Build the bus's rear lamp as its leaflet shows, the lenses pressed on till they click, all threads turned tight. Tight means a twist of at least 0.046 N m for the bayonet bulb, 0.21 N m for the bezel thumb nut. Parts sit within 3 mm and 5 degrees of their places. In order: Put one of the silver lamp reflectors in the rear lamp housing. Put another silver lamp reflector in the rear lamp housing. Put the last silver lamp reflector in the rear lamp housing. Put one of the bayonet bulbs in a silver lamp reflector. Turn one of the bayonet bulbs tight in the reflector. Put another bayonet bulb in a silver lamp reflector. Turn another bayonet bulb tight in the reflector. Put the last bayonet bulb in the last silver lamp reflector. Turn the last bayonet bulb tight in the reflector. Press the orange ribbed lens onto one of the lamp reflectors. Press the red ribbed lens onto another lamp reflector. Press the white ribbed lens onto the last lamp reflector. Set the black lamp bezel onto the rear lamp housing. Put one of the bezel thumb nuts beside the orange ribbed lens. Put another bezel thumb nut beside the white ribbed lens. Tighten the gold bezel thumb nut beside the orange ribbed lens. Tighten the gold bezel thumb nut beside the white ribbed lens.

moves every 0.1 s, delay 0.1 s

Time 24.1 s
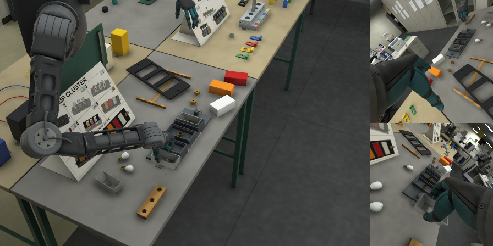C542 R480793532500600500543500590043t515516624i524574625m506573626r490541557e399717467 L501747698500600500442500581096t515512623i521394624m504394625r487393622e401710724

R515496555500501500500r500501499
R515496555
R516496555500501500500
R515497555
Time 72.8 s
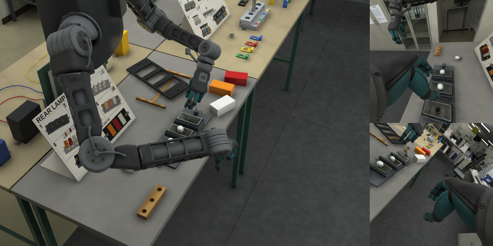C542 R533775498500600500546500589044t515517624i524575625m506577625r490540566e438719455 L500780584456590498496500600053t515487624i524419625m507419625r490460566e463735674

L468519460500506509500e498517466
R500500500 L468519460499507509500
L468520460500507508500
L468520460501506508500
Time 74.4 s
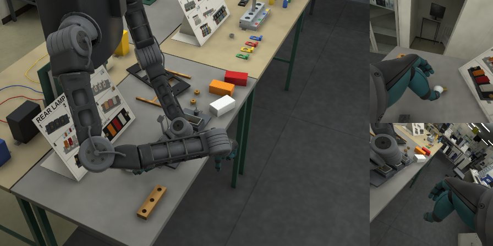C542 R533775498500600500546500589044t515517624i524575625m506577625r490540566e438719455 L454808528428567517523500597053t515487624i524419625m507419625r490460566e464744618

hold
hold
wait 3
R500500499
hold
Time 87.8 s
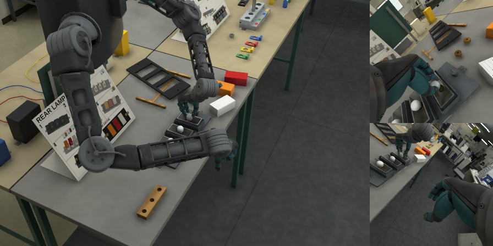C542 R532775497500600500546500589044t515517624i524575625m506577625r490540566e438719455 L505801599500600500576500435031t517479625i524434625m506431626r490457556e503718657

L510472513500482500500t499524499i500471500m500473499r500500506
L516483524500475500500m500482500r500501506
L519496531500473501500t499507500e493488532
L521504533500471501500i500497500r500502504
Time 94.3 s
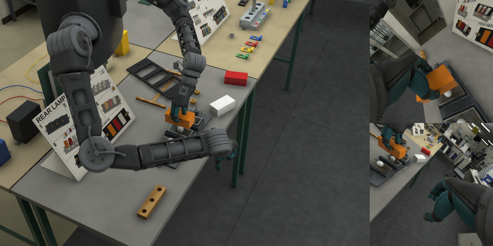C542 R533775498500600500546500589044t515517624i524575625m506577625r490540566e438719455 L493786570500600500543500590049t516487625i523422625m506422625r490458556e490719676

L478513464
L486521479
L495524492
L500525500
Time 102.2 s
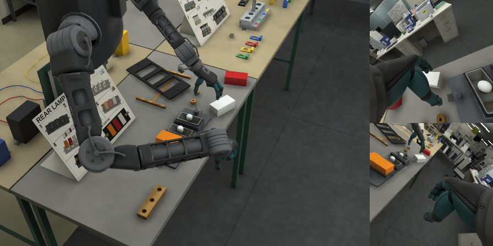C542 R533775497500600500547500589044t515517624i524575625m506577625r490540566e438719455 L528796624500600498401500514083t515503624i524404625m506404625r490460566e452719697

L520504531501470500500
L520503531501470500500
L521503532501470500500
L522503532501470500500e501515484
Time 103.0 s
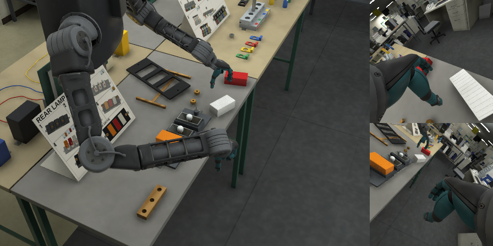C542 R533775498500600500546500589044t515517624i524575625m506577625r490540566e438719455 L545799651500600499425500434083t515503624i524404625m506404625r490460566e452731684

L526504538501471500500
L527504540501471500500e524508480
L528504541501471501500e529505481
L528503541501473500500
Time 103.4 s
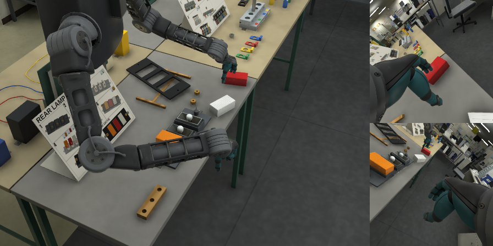C542 R532775497500600500546500589044t515517624i524575625m506577625r490540566e438719455 L556800667500600500458500409083t515503624i524404625m506404625r490460566e461735676

L524503534500479500500
L517502526500486500500
L510502515501492500500
L505500507
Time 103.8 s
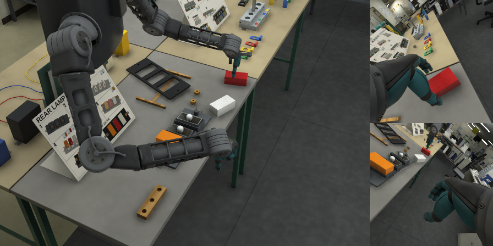C542 R533775498500600500546500589044t515517624i524575625m506577625r490540566e438719455 L563801679500600499480499402083t515503624i524404625m506404625r490460566e470735671

hold
L500500501500500500500
hold
L500500500
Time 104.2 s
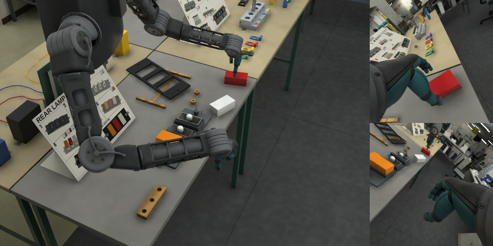C542 R533775498500600500546500589044t515517624i524575625m506577625r490540566e438719455 L564801679500600500481500402083t515503624i524404625m506404625r490460566e470735671

hold
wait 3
L502511500t500493500i500505500m500505500
L505522500500501500500
L504528500t500494500i500505500m500505500
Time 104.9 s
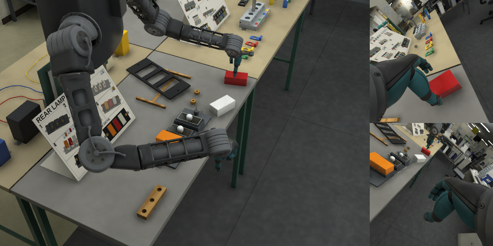C542 R533775498500600500546500589044t515517624i524575625m506577625r490540566e438719455 L564804679500600500480500402078t515500624i524407625m506407625r490460566e472735669

L503525500t500494500i500505500m500505500
L500516500t500494500i500505500m500505500
Lt500494500i500505500m500505500
Lt500495500i500505500m500505500
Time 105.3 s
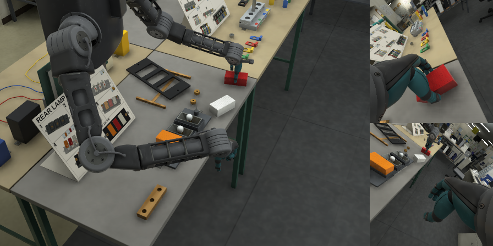C542 R533775497500600500546500589044t515517624i524575625m506577625r490540566e438719455 L565812679500600500480500402064t515492624i524413625m506413625r490460566e474736666

Lt500495500i500505500m500505500
Lt500496500i500505500m500505500
Lt500496500i500505500m500505500
Lt500501500i500501500m500505500
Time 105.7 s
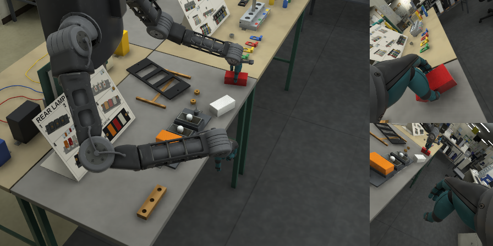C542 R533775497500600500546500589044t515517624i524575625m506577625r490540566e438719455 L565812679500600500480500402054t515488624i524419625m506419626r490460566e473736666

Lt500493500i500503500m500503499r500500499
Lt501478497i499509499m500509498r500500497
Lt503464492i499516498m500514496
Lt503463490i499518497m500517495r500500497
Lt503462489i498521496m500519494r500500497
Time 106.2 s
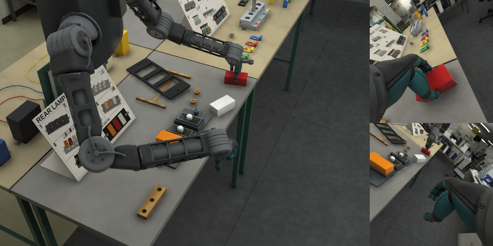C542 R533775497500600500546500589044t515517624i524575625m506577625r490540566e438719455 L565812679500600500480500402050t515485624i524420625m506420625r490460563e473736666

Li498521496m499520494
L500498500r500500497
L500488500r500499497
L500476501
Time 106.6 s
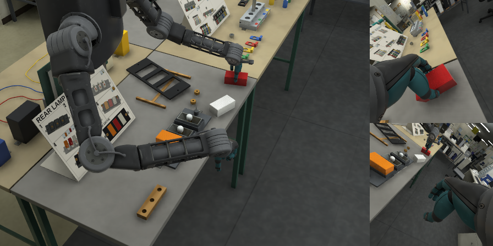C542 R533775497500600500546500589044t515517624i524575625m506577625r490540566e438719455 L565812679500600500480500402050t515485624i524420625m506420625r490460560e473736667

L501466501r500499497e495495514
L501462501e496494515
L500464501e498494513
L500471500r500499499
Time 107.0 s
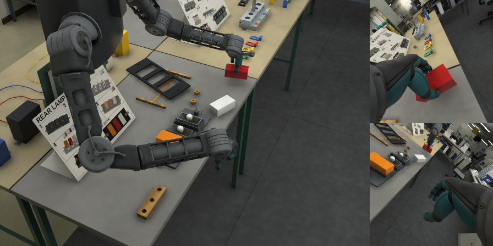C542 R533775498500600500546500589044t515517624i524575625m506577625r490540566e438719455 L565798679500600500480500402050t515485624i524420625m506420625r490458557e471734673

L500484500
hold
hold
L500500500
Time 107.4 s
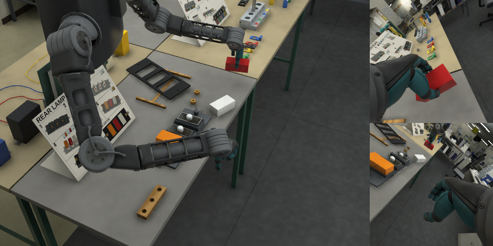C542 R533775497500600500546500589044t515517624i524575625m506577625r490540566e438719455 L565792679500600500480500402050t515485624i524420625m506420625r490458556e471733674

R500499500
R500496500e500496500 L500496500e500496500
R500489500e500488500 L500489500e500489500
R500480500e500481500 L500480500e500481500
R501474500e500476499 L500474500e500477501
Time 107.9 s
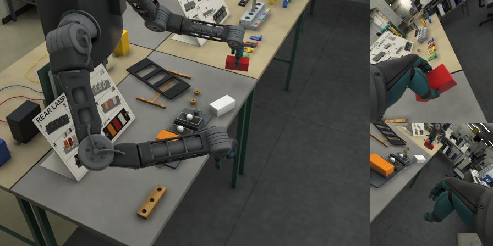C542 R532770497500600500547500589044t515517624i524575625m506577625r490540566e438715455 L565788679500600500479500402050t515485624i524420625m506420625r490458556e471729674

R500472500e500475499 L500471500e500476502
R500475500e500476499 L500474500e500477501
R500477500e500478500 L500477500e500478500
R500478500e500478500 L500478500e500478500
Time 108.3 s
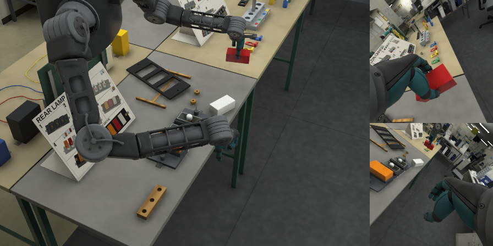C542 R532760497500600500546500589044t515517624i524575625m506577625r490540566e438705454 L565777679500600500480500402050t515485624i524420625m506420625r490458556e471719674

R500478500e500478500 L500478500e500478500
R500479500e500478500 L500478500e500478500
R500480500e500479501 L500480500e501478499
R500485501e500480502 L500485500e501479498
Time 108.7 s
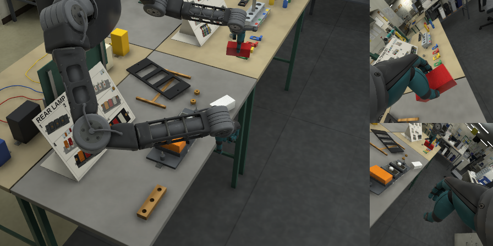C542 R532751497500600500547500589044t515517624i524575625m506577625r490540566e438696454 L565768679500600500480500402050t515485624i524420625m506420625r490458556e471710674

R500492501 L501492500e501487498
L500498500
hold
hold
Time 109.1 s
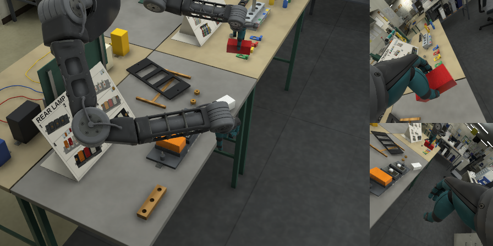C542 R532749498500600500546500589044t515517624i524575625m506577625r490540566e438693455 L565767679500600500480500402050t515485624i524420625m506420625r490458556e471707674

hold
L492502489
L482504476500501500500
L473507463500502500500
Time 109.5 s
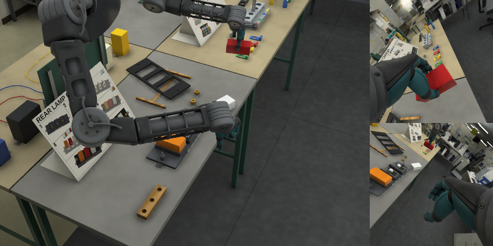C542 R533749498500600500546500589044t515517624i524575625m506577625r490540566e438693455 L562767675500600500479500402050t515485624i524420625m506420625r490458556e468709673

L470507457500503500500
L468508454500503500500e480510492
L467508454500503500500e481509492
L467508454500503500500e482509490
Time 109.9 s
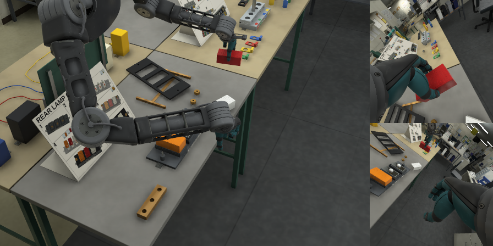C542 R532749498500600500546500589044t515517624i524575625m506577625r490540566e438693455 L550771657500600500475500403050t515485624i524420625m506420625r490458556e460713670

L467508454500503500500e482509487
L466509453499504500500e483509486
L467508453499504500500e484509485
L467508454500504501500e486509484
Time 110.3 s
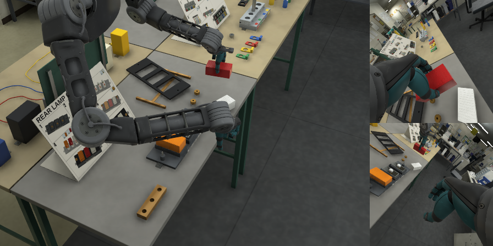C542 R532749498500600500546500589044t515517624i524575625m506577625r490540566e438693455 L536774637501600500470500405050t515485624i524420625m506420625r490458556e453716664

L468508453500504500500e487508482
L467509454500504500500e487507481
R500500500 L467508454500504500500e488506480
L467508454500504501500e489506478
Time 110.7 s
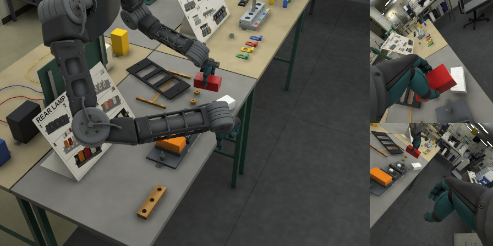C542 R532749498500600500546500589044t515517624i524575625m506577625r490540566e438693455 L523778618500600500464500407050t515485624i524420625m506420625r490458556e448719657

L467508453499504501500e489506477
L467508453499504500500e489506476
L467508454500503500500e489505474
L467509454500503500500e490504472
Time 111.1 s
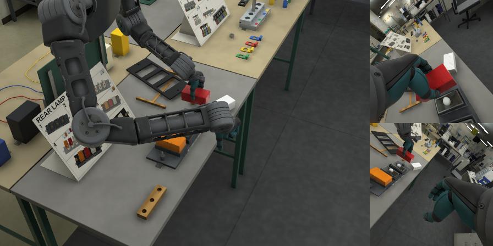C542 R532749498500600500546500589044t515517624i524575625m506577625r490540566e438693455 L509782599500600500460500409050t515485624i524420625m506420625r490458556e443722647

L468511454500503500500e491502471
L471516458499503500500e492501472
L476522465499503500500t502463489m500519495r500499500e494501475
L486526480e498501482
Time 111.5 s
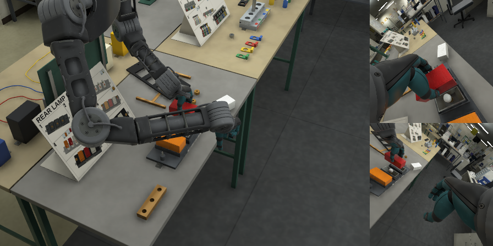C542 R533749498500600500546500589044t515517624i524575625m506577625r490540566e438693455 L497788582500600499456500410050t515485624i524420625m506420625r490457556e440722635

R500500500 L495526493e502500490
L500524500
L500521500
L499514499
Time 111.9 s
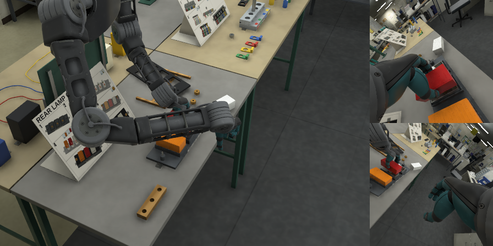C542 R533749498500600500546500589044t515517624i524575625m506577625r490540566e438693455 L496798580500600500455500410050t515485624i524420625m506420625r490457556e441722632

L500506500
hold
hold
hold
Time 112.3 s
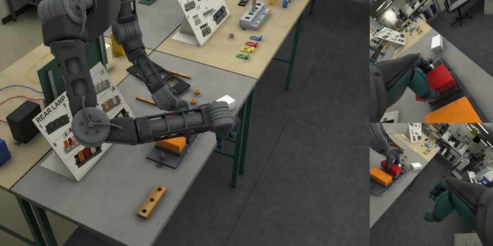C542 R533749498500600500546500589044t515517624i524575625m506577625r490540566e438693455 L496800580500600499455499410050t514485624i524420625m506420625r490457556e441722631

L500500500
hold
L500501501497500501500
L500503504490500503500
L500505506488500503500
L500505505492500502500t504463489
L500503500496500500500
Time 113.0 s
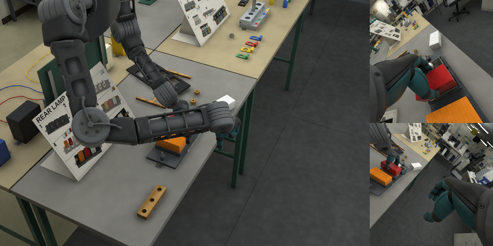C542 R532749498500600500546500589044t515517624i524575625m506577625r490540566e438693455 L496802581497599488456487411049t514485624i524420625m506420625r490457556e439722637

L501502499
L501501499
L501501497
L501500496
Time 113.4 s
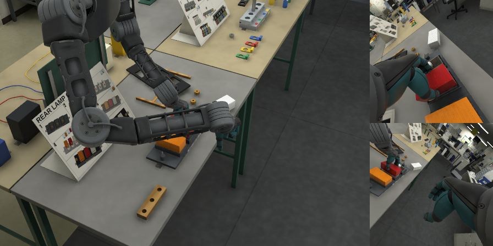C542 R532749498500600500546500589044t515517624i524575625m506577625r490540566e438693455 L496802581497599486456486411050t515485624i524420625m506420625r490457556e439722637

L501501497501500500500
L501503499
L500504499501500500500
L500505500501500500500
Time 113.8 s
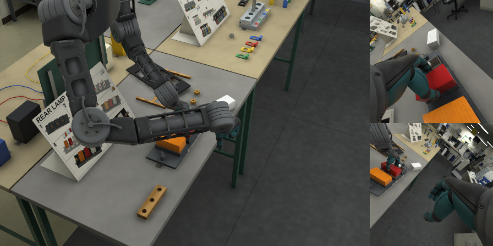C542 R533749497500600500546500589044t515517624i524575625m506577625r490540566e438693455 L497803580497599486456487411050t515485624i524420625m506420625r490457556e439722635

L500505500
L500504500501500500500
hold
L500501502
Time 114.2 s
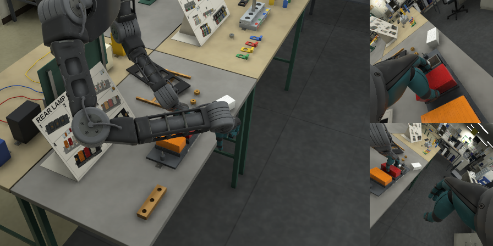C542 R532749498500600500546500589044t515517624i524575625m506577625r490540566e438693455 L496805580497599488456488411050t515485624i524420625m506420625r490457556e440722634

L499501503
L499502502501500500500
L499503500503500500500
L500503498505500500500
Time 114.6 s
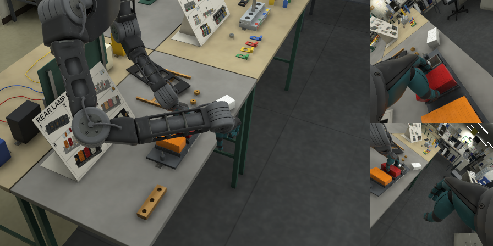C542 R533749498500600500546500589044t515517624i524575625m506577625r490540566e438693455 L496806581497599489456489411050t515485624i524421625m507420625r490457556e440722634

L500504497506500500500
L500504498505500500500t504462488
L500503499
hold
